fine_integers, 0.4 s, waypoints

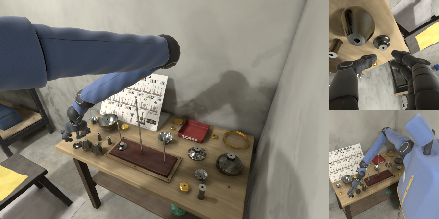R 598 -454 789, 52 8 -85, 17 96 20, 37, tips 0 -31 177, 15 29 178, -15 29 178. Base. Camera -375 -378 1493, 67 -50 -54, -61 -79 -2
59847,-45441,78931,2966,25886,2010,3711,0,-3050,17650,1517,2907,17810,-1517,2914,17760,0,0,0

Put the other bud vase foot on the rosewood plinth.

59745,-45569,75305,2859,25801,2065,3712,0,-3064,17650,1517,2879,17804,-1517,2904,17765,2,1,2
